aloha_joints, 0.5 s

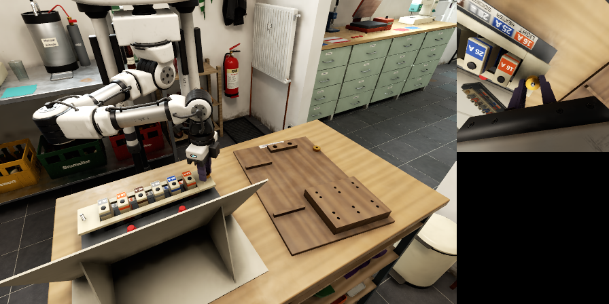R joints 54 86 -85 132 91 -97 -154, 592 69 90, 0 0 -100, -78 62 0, 27. Torso joints 672. Base. Camera 1137 -43 579, -76 26 -60, 33 94 -1
[0.951, 1.501, -1.476, 2.298, 1.580, -1.687, -2.696, 0.24, 0.672, 0.000, 0.000, 0.000]

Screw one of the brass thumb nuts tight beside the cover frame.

[0.949, 1.504, -1.483, 2.294, 1.577, -1.682, -1.665, 0.00, 0.674, 0.000, 0.000, 0.000]
